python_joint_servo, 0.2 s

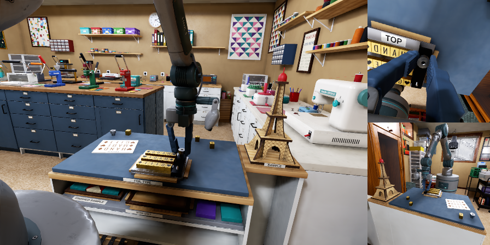R joints 6 38 110 -2 31 164, 546 -54 63, 1 -2 -100, 21 -98 2, 22. Torso joints 206. Base. Camera 11 -259 340, 89 35 -30, 38 -92 3
arm.servo_j([0.098, 0.656, 1.925, -0.028, 0.541, 2.859])
arm.gripper.move(0.022)
torso.move(0.206)
base.move(0.000, 0.000, 0.000)

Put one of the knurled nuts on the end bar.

arm.servo_j([0.097, 0.655, 1.924, -0.028, 0.545, 2.861])
arm.gripper.move(0.032)
